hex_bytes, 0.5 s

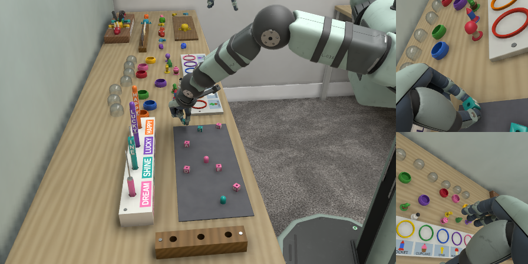R 83 270 1217, 0 100 0, -89 0 46, 81, tips 13 -10 103, 18 89 104, 3 90 105, -11 90 102. L -51 572 954, 11 99 9, 65 0 -76, 3, tips 13 -28 104, 13 -51 105, 6 -37 55, -8 -34 50. Base. Camera 600, -1 54 84, 100 1 0

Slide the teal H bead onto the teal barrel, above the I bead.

8017FE7FF80080080000080080080080080080080080080080080080054C976413889804453FFB8008008008008008008017F27FE8007E77ED800800800
